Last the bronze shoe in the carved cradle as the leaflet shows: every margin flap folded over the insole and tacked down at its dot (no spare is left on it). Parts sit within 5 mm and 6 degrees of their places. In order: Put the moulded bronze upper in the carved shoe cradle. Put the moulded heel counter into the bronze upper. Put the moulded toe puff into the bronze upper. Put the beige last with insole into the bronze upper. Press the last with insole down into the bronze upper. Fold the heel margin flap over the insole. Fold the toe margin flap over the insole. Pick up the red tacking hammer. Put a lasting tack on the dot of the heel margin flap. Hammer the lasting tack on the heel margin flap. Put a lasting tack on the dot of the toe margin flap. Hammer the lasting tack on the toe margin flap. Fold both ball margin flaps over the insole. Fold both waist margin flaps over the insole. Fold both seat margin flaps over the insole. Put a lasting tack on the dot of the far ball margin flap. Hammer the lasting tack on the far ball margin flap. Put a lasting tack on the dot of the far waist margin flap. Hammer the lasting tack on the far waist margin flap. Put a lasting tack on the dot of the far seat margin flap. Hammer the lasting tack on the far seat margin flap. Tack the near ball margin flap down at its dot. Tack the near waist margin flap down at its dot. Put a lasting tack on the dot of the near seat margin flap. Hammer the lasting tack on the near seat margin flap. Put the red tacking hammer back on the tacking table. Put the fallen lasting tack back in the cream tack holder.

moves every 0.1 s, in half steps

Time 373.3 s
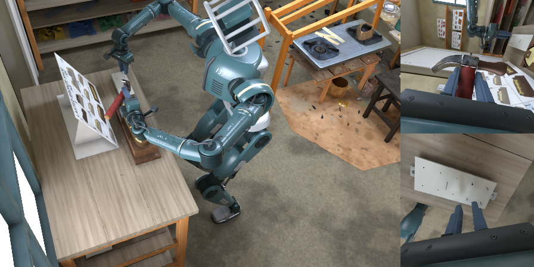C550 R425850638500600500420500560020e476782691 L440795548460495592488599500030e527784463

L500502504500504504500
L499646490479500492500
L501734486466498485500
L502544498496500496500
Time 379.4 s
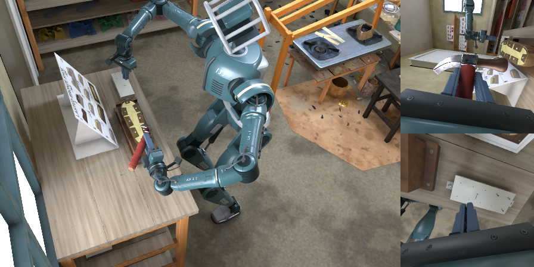C550 R430840614498600499420499560002e466778681 L467803494462488592484598506030e558786450

R527462391502500496500e446470417 L500498500
R527470389e451470412
R529480387500500498500e457478408
R529490385e462484403
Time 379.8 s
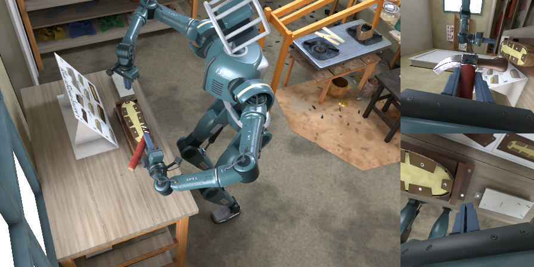C550 R437834589500600500420500560002e455772662 L467803494462488592484598506030e558786450

R529496385500500500500
R529500383
R529500383
R529500385
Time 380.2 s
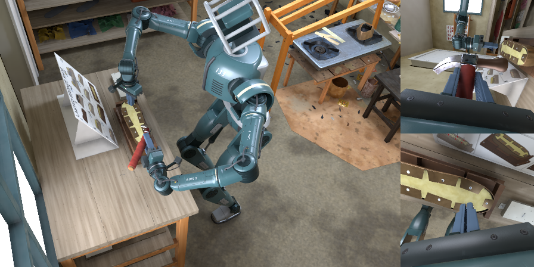C550 R443833563500600501420500560002e449771637 L467803494462488592484598506030e558786450

R527500385
R527502389
R524504399
R517504428
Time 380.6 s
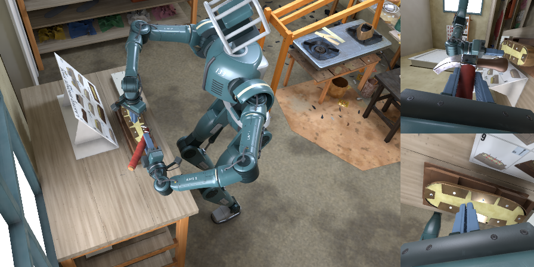C550 R449834539500600501420500560002e451772613 L467803494462488592484598506030e558786450

R510504461
R503502486
hold
R500500500
